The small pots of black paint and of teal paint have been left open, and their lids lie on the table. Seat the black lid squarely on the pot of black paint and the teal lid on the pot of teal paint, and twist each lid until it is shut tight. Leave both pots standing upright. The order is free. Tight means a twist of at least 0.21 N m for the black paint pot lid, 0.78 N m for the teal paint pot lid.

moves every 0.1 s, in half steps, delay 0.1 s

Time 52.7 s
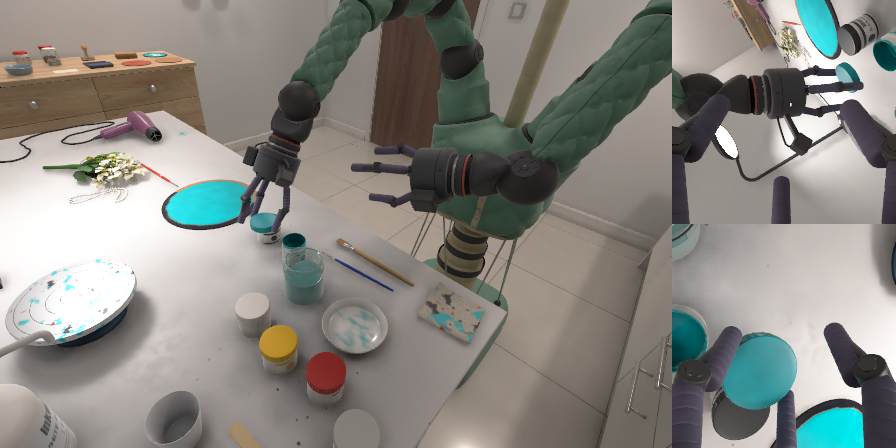C536 R463599384466586463442450436066e529503469 L517567379418526552522596486084e624494383

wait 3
R509500502
R518502499
R537506499
R551508497
R562512496
R565516495
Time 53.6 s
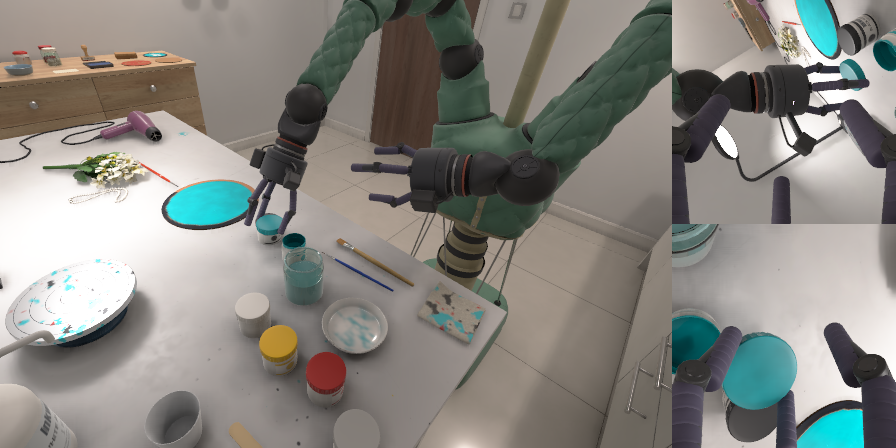C536 R469600383466586463442450436066e532502469 L517567379418526552522596486084e624494383

R555518495 L503496500
R541520497
R525520497
R513522500
R506522502
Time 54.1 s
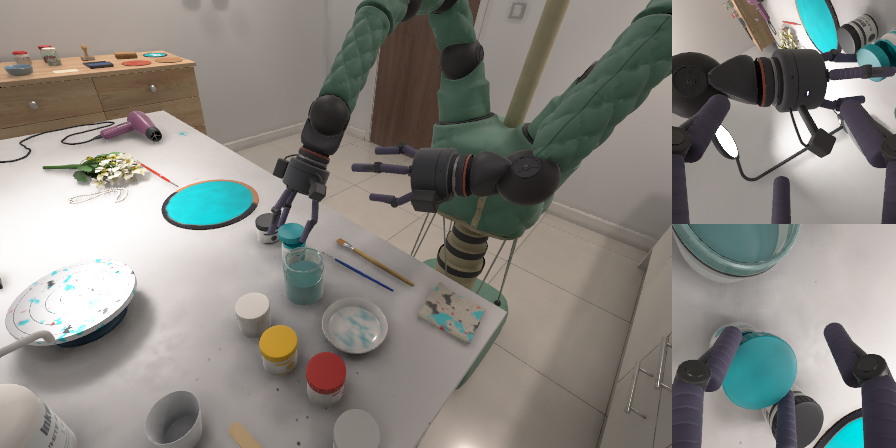C536 R478605382466586463442450436066e536504468 L517567379418526552522597486084e624494383

R502520504
R500514503
R502510501
hold
hold
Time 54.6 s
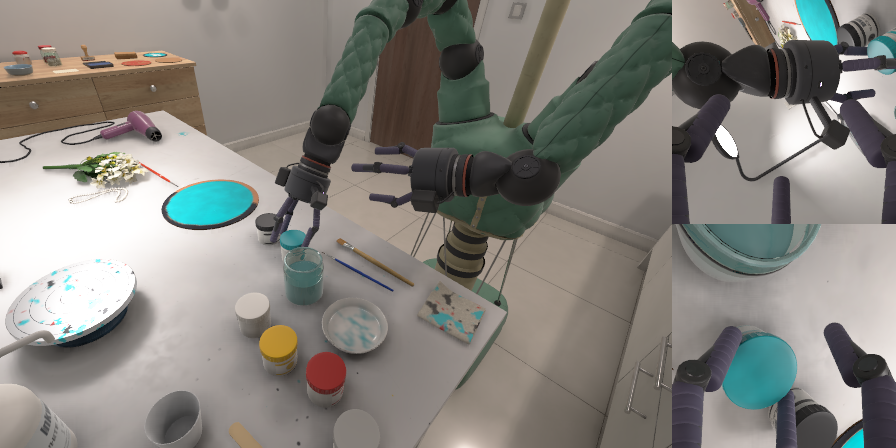C536 R478609382467587463442450436066e535506468 L517567379418526552522596486084e624494383

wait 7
R502502501500500500512
hold
hold
hold
hold
hold
